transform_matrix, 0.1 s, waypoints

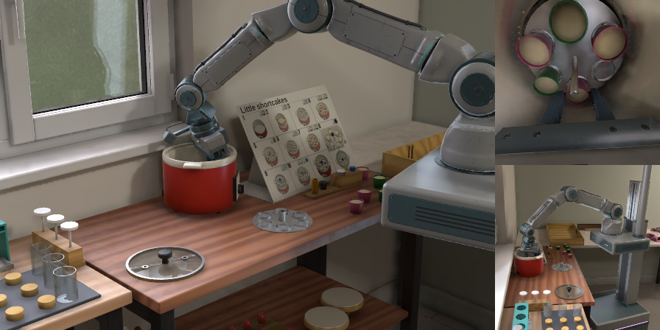R 663 47 746, -17 -25 -95, 84 -54 -1, 42. Base. Camera -368 1485 1343, 53 -79 -31, -83 -55 -1
matrix: 0.515 0.840 -0.169 0.663 0.804 -0.542 -0.245 0.047 -0.298 -0.010 -0.955 0.746; gripper: 0.042
base: 0.000 0.000 0.000

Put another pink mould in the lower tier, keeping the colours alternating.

matrix: 0.516 0.840 -0.168 0.663 0.804 -0.542 -0.244 0.046 -0.296 -0.009 -0.955 0.748
base: 0.000 0.000 -0.001
